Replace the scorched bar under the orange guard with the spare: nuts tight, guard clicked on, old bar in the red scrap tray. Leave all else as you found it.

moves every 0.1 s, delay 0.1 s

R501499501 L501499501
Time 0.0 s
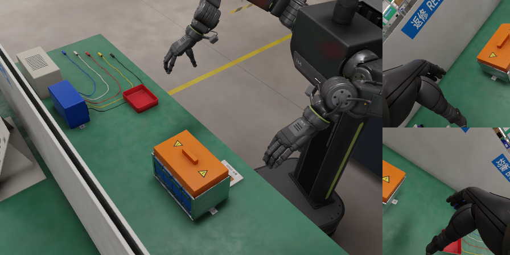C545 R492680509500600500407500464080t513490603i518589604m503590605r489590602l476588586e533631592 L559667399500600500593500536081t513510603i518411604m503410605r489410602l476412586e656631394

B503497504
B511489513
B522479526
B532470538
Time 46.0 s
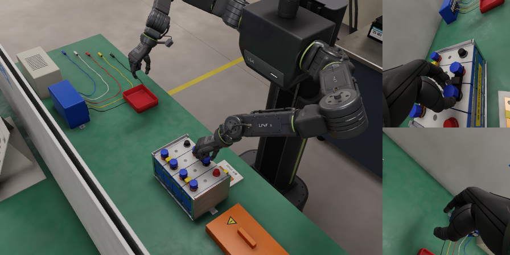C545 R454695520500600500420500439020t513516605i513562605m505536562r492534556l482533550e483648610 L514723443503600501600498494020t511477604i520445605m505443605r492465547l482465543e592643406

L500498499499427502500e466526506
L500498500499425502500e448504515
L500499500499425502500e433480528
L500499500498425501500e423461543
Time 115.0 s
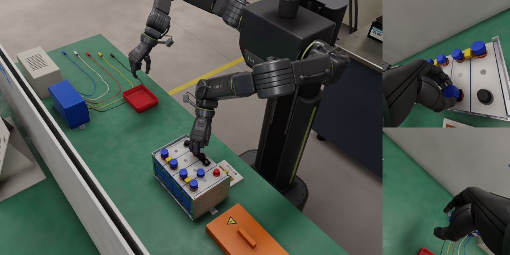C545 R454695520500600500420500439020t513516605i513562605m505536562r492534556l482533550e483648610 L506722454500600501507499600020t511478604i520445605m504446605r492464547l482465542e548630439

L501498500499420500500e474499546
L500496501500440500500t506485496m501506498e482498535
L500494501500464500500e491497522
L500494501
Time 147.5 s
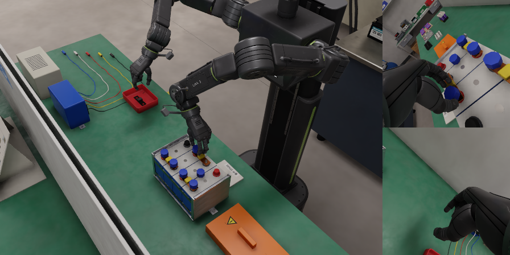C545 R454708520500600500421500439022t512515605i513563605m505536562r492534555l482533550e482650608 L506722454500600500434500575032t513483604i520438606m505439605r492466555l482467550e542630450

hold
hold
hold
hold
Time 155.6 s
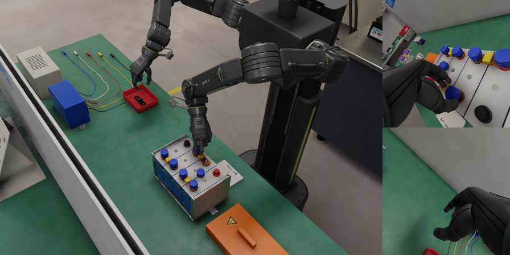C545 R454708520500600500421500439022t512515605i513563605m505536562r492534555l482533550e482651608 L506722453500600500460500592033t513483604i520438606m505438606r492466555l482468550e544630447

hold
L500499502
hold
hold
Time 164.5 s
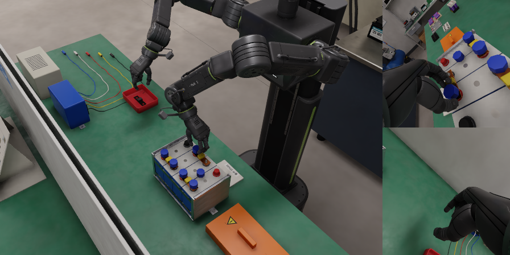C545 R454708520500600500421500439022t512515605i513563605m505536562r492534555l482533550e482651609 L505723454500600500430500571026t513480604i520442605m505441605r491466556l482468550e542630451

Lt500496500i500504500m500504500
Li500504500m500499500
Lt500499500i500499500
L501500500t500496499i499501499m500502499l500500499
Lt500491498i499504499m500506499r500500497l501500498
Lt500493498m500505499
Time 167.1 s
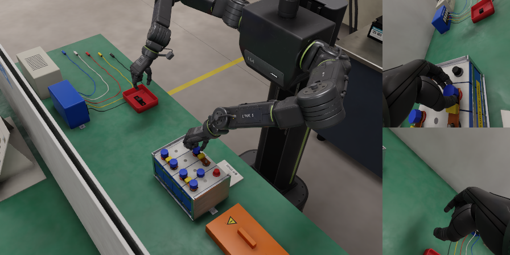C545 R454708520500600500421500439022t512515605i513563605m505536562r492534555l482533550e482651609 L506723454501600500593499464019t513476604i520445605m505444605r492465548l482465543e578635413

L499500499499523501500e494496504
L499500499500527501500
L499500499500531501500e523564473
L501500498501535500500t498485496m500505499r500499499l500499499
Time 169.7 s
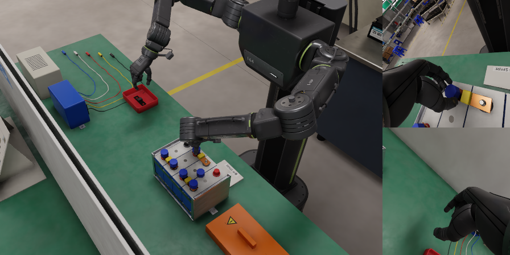C545 R454708520500600500421500439022t512515605i513563605m505536562r492534555l482533550e482651609 L505722453500600498516498401029t513481605i520439605m505439605r492464547l481464542e573648412

L502498501502443501500r500503504l501502505
L501498502501453501500r500502505l501503504e509466503
L501498501501464502500r500500503l501501504e500468508
L501498502501473501500i500499500r500500503l500501503
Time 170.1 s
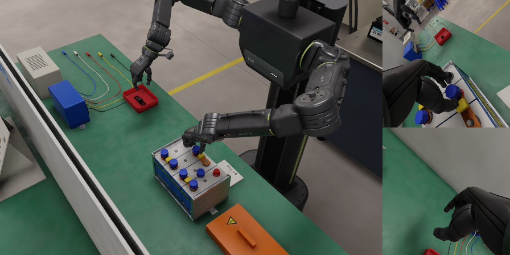C545 R454708520500600500421500439022t512515605i513563605m505536562r492534555l482533550e482651609 L505722453501600499570499428031t513483604i520439605m505439605r492466552l482467547e578638411

L501498502501479501500
L501499500500481501500r500500502e482464523
L503500503501481499500e494487508
L504500503501476499500e514522485
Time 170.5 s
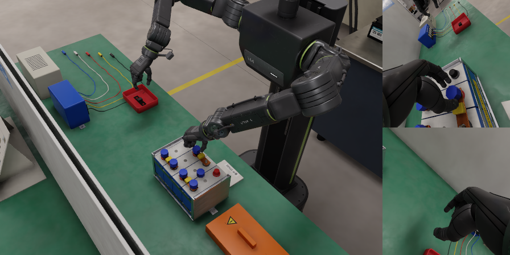C545 R454708520500600500421500439022t512515605i513563605m505536562r492534555l482533550e482651609 L505722454500600499585500447032t513483604i520438605m505439605r492466554l482468550e574628417

L502499501501470500500
L500499497499458501500
L498498495499444502500e506546486
L498497497499433503500e486537499
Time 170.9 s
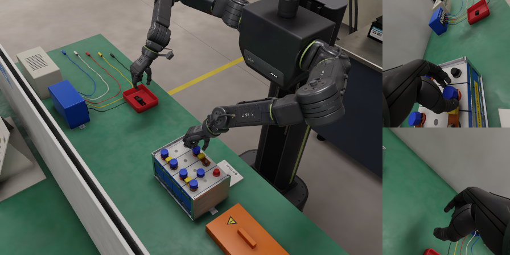C545 R454708519500600500421500439022t512515605i513563605m505536562r492534555l482533550e482651609 L506723454503600500598497478032t513483604i520438605m505438605r492466555l482468550e580641410

L498496499499425503500e467523511
L499497501499422503500e448500527
L500498501499421502500e435476545
L501499501498420501500e430459562
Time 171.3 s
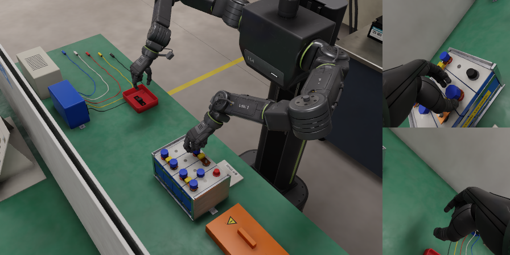C545 R454708520500600500421500439022t512515605i513563605m505536562r492534555l482533550e482651609 L506722454501600502584498554032t513483604i520438605m505438605r492466555l482468550e567644416

L501498499498420500500e435450574
L502498499497420500500e443454580
L501498498497419500500e455472570
L501499499498419500500e464489558
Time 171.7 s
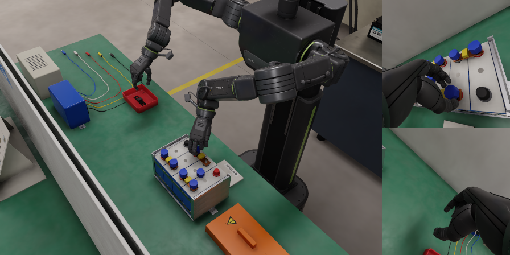C545 R454708520500600500421500439022t512515605i513563605m505536562r492534555l482533550e482651609 L506723454501600501514498599032t513483604i520438605m505438605r492466555l482468550e549631438

L501502500499419500500e471500549
L500502501500435500500e479502538
L500501502500459500500
hold
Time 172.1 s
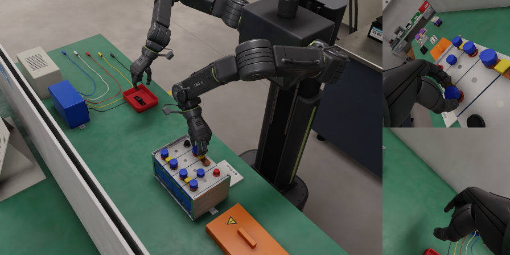C545 R454708520500600500421500439022t512515605i513563605m505536562r492534555l482533550e482651608 L506723453500600500438500578032t513483604i520438605m505438605r492466555l482468550e542630450

L501499501
hold
hold
Lt500499500
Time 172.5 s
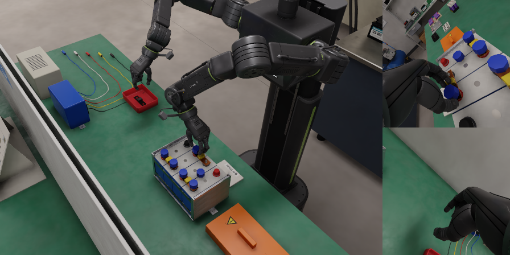C545 R454708520500600500421500439022t512515605i513563605m505536562r492534555l482533550e482651608 L505723454501600500430500572032t513483604i520438605m505438605r492466555l482468550e542631451

Lt500495500i500505500m500505500
hold
Lt500495500i500505500m500505500
Lt500496500i500505500m500505500
Lt500501500i500505500m500501500
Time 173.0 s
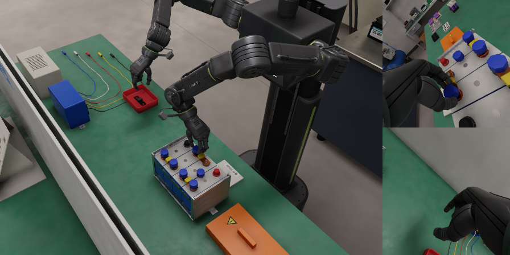C545 R454708520500600500421500439022t512515605i513563605m505536562r492534555l482533550e482651609 L505723454501600500430500572023t513479605i520444606m505443606r492466555l482468550e542631451

Lt500497499i500501499m500502499
Lt501491498i499503499m500504498r500500499l500499499
Lt501485496i499505498m500506497r500500497l501500498
L502500500500514500500t501489497i499504499m500505498e502501494
L502500499500536500500i499505499l501500498e508501482
L502500499500556500500t501490498m500506499r500500498l501500498e515500471
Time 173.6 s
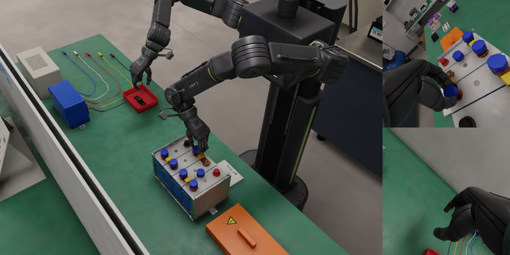C545 R454708520500600500421500439022t512515605i513563605m505536562r492534555l482533550e482651609 L505723454501600500435500576021t513477604i520444605m506444605r492466552l483467548e542630450

L501499499500568501500t500488497i500506498r500500498
L500499500500572501500t500486496m500505498r500500498l500500498
L500499501500574501500t501483496i500506499m500505498r500500498l500500498e526490468
L501500501500575500500t501483495i499505499r500500498e533503455
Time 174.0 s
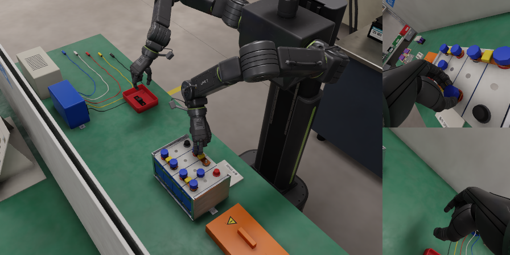C545 R454708520500600500421500439022t512515605i513563605m505536562r492534555l482533550e482651608 L505723454500600500500500600021t513479604i520445605m505445605r492466550l483467546e548628441

L501500501500576500500r499500498l500499498e544516440
L501500501500576500500r499499498e555530432
L501500500500575501500e564540432
L501500500500575501500e566540442
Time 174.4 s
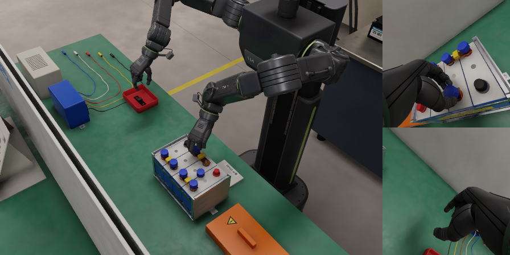C545 R454708520500600500421500439022t512515605i513563605m505536562r492534555l482533550e482651608 L505723454502600501573498568020t512478604i520445605m505444605r491466548l482466543e563634421

L502500499500575501500e560531457
L502500499500568502500e547518472
L501500499500557502500e529507485
L501500500501547502500t502486496i499507498m499507497r500499499l500499500e511493497
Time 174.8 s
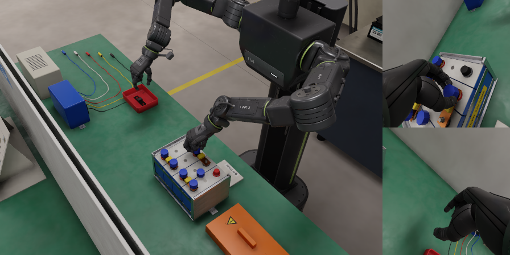C545 R454708520500600500421500439022t512515605i513563605m505536562r492534555l482533550e482651609 L506723454502600499600498497020t512477604i520444605m506444605r491465548l482466543e579641410

L501500500501541501500e495477508
L500500499501537501500e491480509
L499499499501534501500
L499499499501532502500e508536489
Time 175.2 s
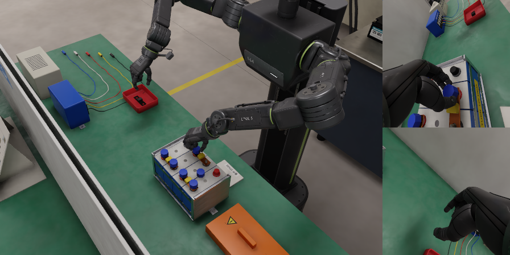C545 R454708520500600500421500439022t512515605i513563605m505536562r492534555l482533550e482651609 L506724454501600499588498453020t513477604i519444605m504444605r491464547l482465543e578637412

L500499500501532501500
L501500499501534500500t499485496m501505499r500499500
L501500500501544500500
L501500500501557500500
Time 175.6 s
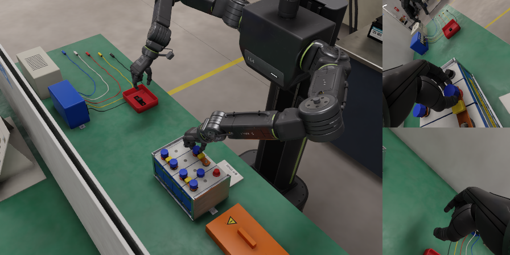C545 R455708520500600500421500439022t512515605i513563605m505536562r492534555l482533550e482651609 L505723454500600499566499425020t515477604i520444605m505445605r492464547l482465543e581651408

L501500500502568500500e466536514
L501500501502573499500
Re499499498 L501500501502574499500e445505531
Re499499498 L502500502502572499500e440482539
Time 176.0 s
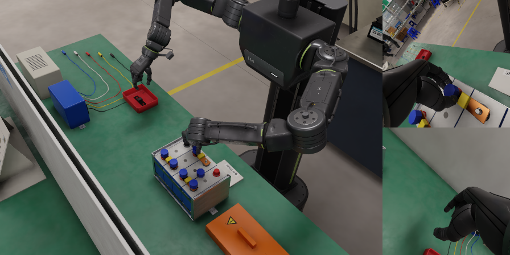C545 R454708520500600500421500439022t512515605i513563605m505536562r492534555l482533550e482651608 L505723454500600499501499400020t514477604i520444605m505444605r492464547l482465543e569660413

L501499501501555499500e451471536
L501499501500534499500
L501499500500515500500
Lt498485496
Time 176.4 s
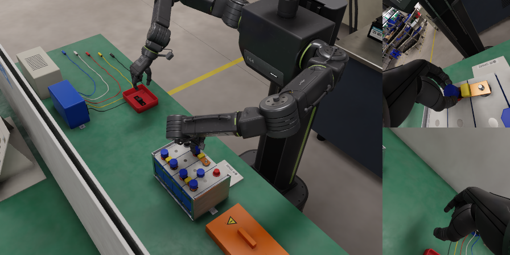C545 R454708520500600500421500439022t512515605i513563605m505536562r492534555l482533550e482651609 L505723454500600500448500415020t514477604i520444605m505445605r492464547l482465543e558653422

hold
hold
Lt498488496i500506498m500505498
L501499500499496499500t499495499i500502500m500502500
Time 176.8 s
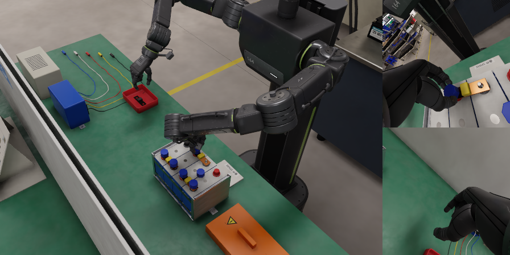C545 R454708520500600500421500439022t512515605i513563605m505536562r492534555l482533550e482651609 L505723454500600501445500416020t513477604i520444605m505445605r492464547l482465543e557652422

L501496500499476500500t500501500i500499500m500499500e513492490
L502495500499453500500m500499500e531492477
L502495500500434500500t500501500i499498500m500498500e550499466
L503496499501426501500t501502500i500498500m500498500e553497467
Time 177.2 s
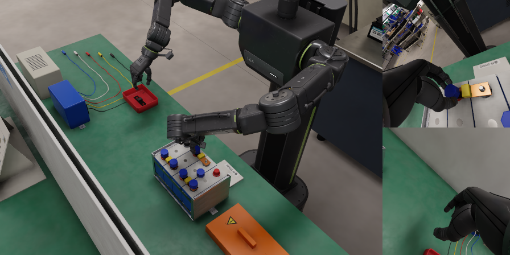C545 R454708520500600500421500439022t512515605i513563605m505536562r492534555l482533550e482651609 L505723454500600499471499404024t513479605i520443605m506443605r492464547l482465543e564650417

L502496500502428501500t501504500i500496500m500496500e547488475
L501497500502433501500e536477485
L501497501502441501500i500499500m500497500e525472493
L501498501501449502500r500500503l500501503e514469500
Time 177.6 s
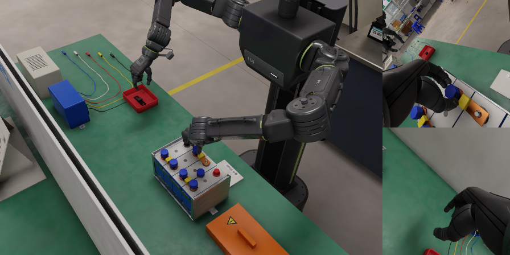C545 R454708520500600500421500439022t512515605i513563605m505536562r492534555l482533550e482651609 L505722454501600499546498411031t513483605i520439605m506439606r492464547l482465543e577645410

L501498501501461502500t499500500i499500500r500502505
L501498501501471501500i500499500r500503504l501502503e496470510
L501498502501477501500r500502504l501502503
L501499501501480501500r500501504e482462523
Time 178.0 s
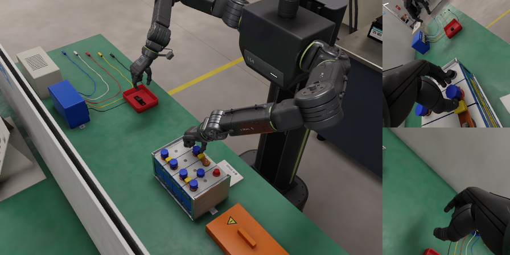C545 R454708520500600500421500439022t512515605i513563605m505536562r492534555l482533550e482651609 L505722454500600499579499438032t513483605i519439605m506438606r492466552l482467546e577634413

L503500504501480499500r500499503e492483510
L504500503501476499500r500500502l500500501e511519488
L502499500501470500500e522541476
L500499497500459501500
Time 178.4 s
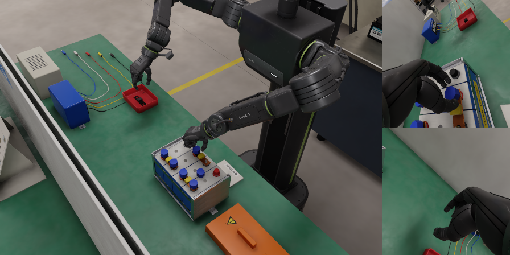C545 R454708520500600500421500439022t512515605i513563605m505536562r492534555l482533550e482651609 L506723455502600500590498457032t513483605i520438605m506438606r492466555l482468549e578634413

L498497496499446502500l500499501
L498497497499434502500e489538497
L498496499499426503500e468522511
L499497500499422503500e448496527
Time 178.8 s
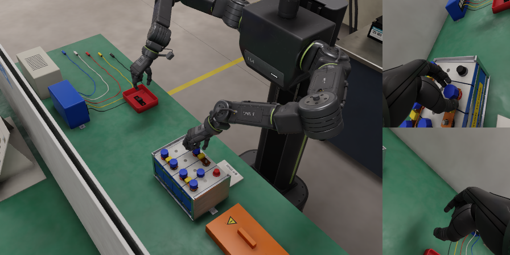C545 R454708519500600500421500439022t512515605i513563605m505536562r492534555l482533550e482651609 L506723454503600501599497513032t513483605i520438605m506438606r492466555l482467550e577647410

L500498501499421502500e433471547
L500499500498421501500e429454563
L501498499497420500500e433449576
L502498499497420499500e443455580
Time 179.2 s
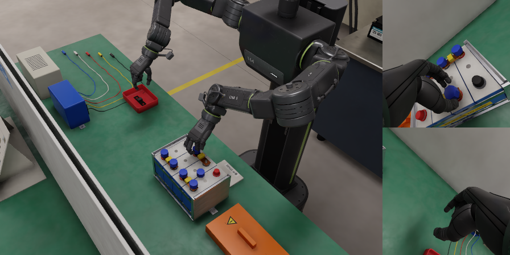C545 R454708520500600500421500439022t512515605i513563605m505536562r492534555l482533550e482651609 L505723454501600503555497583032t513483605i520438605m506438606r492466555l482467550e557636426

L502498499497419500500e455475568
L501499499498419500500e465491556
L501502500499420500500e471501548
L500503501499433500500e478504538
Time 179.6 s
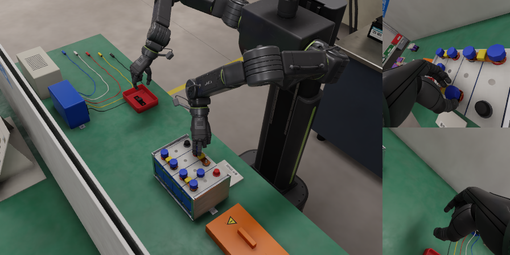C545 R454708520500600500421500439022t512515605i513563605m505536562r492534555l482533550e482651608 L506723453500600500472500596032t513483605i520438605m506438606r492466555l482467550e545630445

L500501502500456500500
hold
L501499501
hold
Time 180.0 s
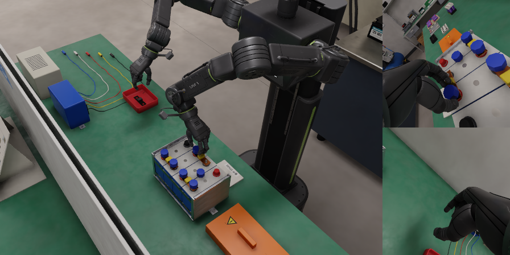C545 R454708520500600500421500439022t512515605i513563605m505536562r492534555l482533550e482651608 L505723454500600500430500572032t513483605i520438605m506438606r492466555l482467550e542631451

hold
hold
Lt500495500i500505500m500506500
hold
Lt500495500i500505500m500506500
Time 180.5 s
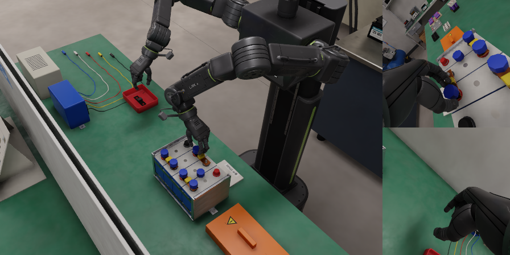C545 R454708520500600500421500439022t512515605i513563605m505536562r492534555l482533550e482651609 L505723454500600500430500571028t513481605i520440605m506441606r492466555l482467550e542631451

Lt500495500i500505500m500501499
Li500499500
Lt500495498i500502499m499504498
Lt501491497i499505498m499508498r500500498l500500498
Lt501491497l501500498
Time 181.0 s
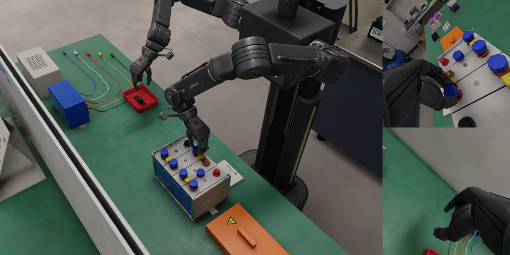C545 R454708520500600500421500439022t512515605i513563605m505536562r492534555l482533550e482651609 L505724454500600500430500571022t513477604i520443605m505442605r492466555l482467549e542631451

L502499499500513500500r500500497e502500496
L502500499500535500500t501491498i499505499l501500498e508500484
L502500500500556500500t501490498r500500498e515501471
L501499500500569501500t500488497r500500498l500500498
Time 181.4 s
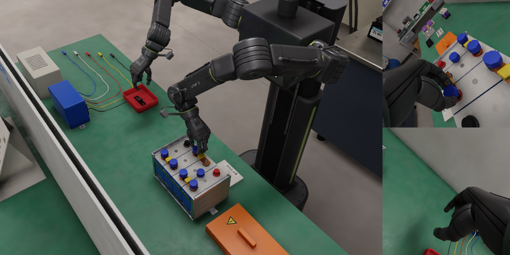C545 R454708520500600500421500439022t512515605i513563605m505536562r492534555l482533550e482651609 L505724454501600500453500588020t514478604i520445605m505445605r492467552l483467547e543631447

L501499500500575501500t499486496i500505499m500506498r500500498l500500498e522492470
L501499501500577501500t498485496r500500498e527491467
L502500501500578500500r500500498l500500498e536504452
L502500501500578500500r500500498l500499498e544511445
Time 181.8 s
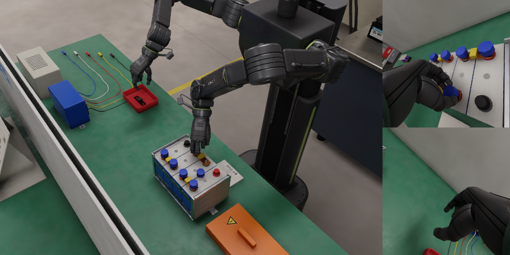C545 R454708520500600500421500439022t512515605i513563605m505536562r492534555l482533550e482651608 L505724454500600500532500595019t514478604i520446605m505445605r492467550l482467545e551629436

L502500501500578500500i499503499r500499498e555525436
L502500500500578501500e565539434
L502500499500577501500e568542441
L502500498500578501500e560532457
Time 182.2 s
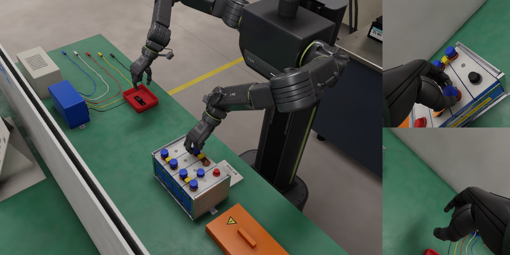C545 R454708519500600500421500439022t512515605i513563605m505536562r492534555l482533550e482651608 L505724454502600501592498539019t513477604i520446604m504444605r492466548l482466543e569638416

L502500498500568502500t499486496m501507497r499499499l500499500
L501499498500550503500
L500499498501533503500
L500499498501522502500
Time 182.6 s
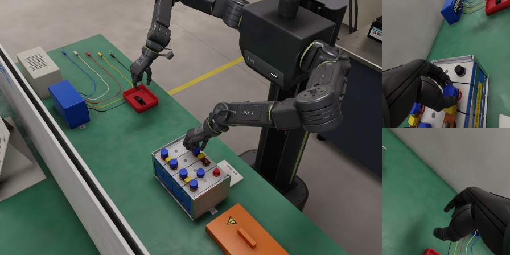C545 R454708520500600500421500439022t512515605i513563605m505536562r492534555l482533550e482651609 L506724454501600500598499478019t513477604i520445605m505444605r491465547l482465543e579639411

L500500499501517501500
L500500499500516500500
L500500500500516500500
L499499498499515500500e480472521
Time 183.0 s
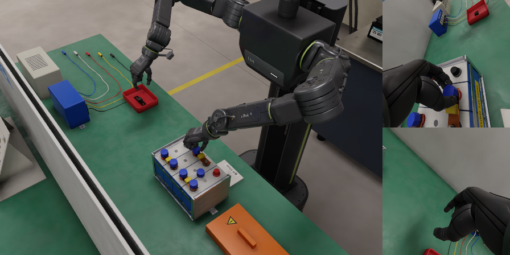C545 R454708520500600500421500439022t512515605i513563605m505536562r492534555l482533550e482651609 L506724454500600500592500460019t513477604i520445605m505444605r491465547l482465543e576632415

L499499498500514500500e491491508
L499500499500514501500
L499500500500523501500t497486495m500507498r500499499e523554472
L499500499500536500500e529581467
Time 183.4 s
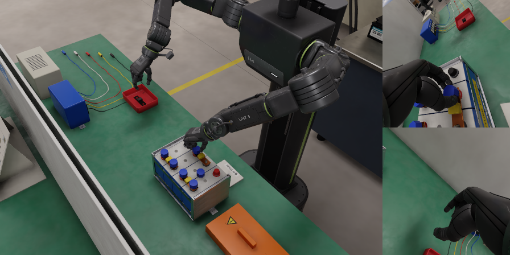C545 R455708520500600500421500439022t512515605i513563605m505536562r492534555l482533550e482651608 L505724454500600499583499445020t514478604i520446604m506445605r491465547l482465543e576634414

L501500498501545500500m500505499
L501499498502538500500
L501499499503525501500
hold
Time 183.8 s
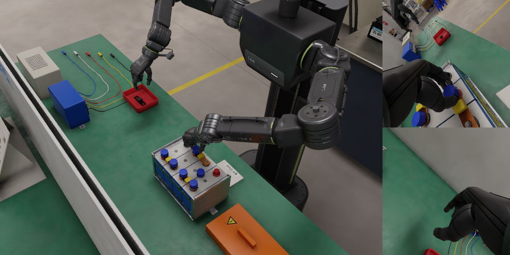C545 R454708520500600500421500439022t512515605i513563605m505536562r492534555l482533550e482651608 L506724454500600499555499417020t514478604i520446604m506445605r491464547l482465543e581653408

L500499499501504500500
hold
hold
L500500500500512500500t495486496
